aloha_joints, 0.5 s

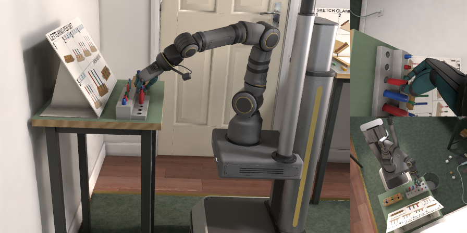R joints 26 -13 54 107 -22 40 -3, 460 166 74, 33 -45 -83, 82 57 2, 4, tips 12 26 105, 13 49 106, 6 37 55. Torso joints 266. Base. Camera 371 1404 472, -2 -93 -37, -100 1 4
[0.458, -0.228, 0.940, 1.864, -0.379, 0.690, -0.059, 0.05, 0.012, 0.026, 0.105, 0.013, 0.049, 0.106, 0.006, 0.037, 0.055, 0.266, 0.000, 0.000, 0.000]

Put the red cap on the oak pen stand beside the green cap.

[0.388, -0.237, 0.680, 1.637, -0.169, 0.878, -0.408, 0.00, 0.013, 0.036, 0.102, 0.014, 0.039, 0.103, 0.006, 0.037, 0.055, 0.266, 0.000, 0.000, 0.000]
